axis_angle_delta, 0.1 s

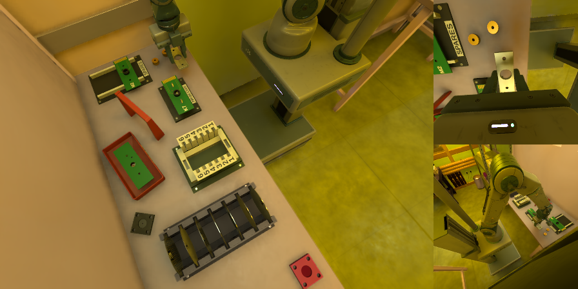R 427 -112 917, 0 -1 -100, -100 -1 0, 35. Base. Camera 546 428 1440, -15 -35 -93, -88 47 -4

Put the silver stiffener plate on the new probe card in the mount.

position: 2.3 4.4 1.5; rotation: 0.26 0.96 0.10 0.2; gripper: 2.5
base: 0.0 0.0 0.0
